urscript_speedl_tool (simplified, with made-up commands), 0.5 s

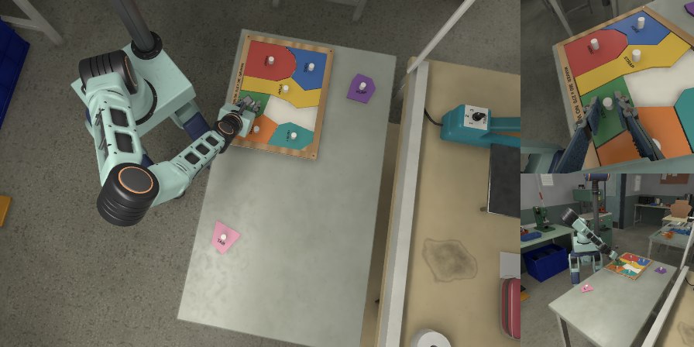R -22 1126 469, 28 72 64, 92 0 -39, 28. Camera 1164, 1 98 20, 100 -1 0

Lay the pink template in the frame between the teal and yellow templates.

speedl(in_tool([0.021, 0.009, -0.065, -0.04, 0.00, 0.05]), a=5)
rq_move(183)
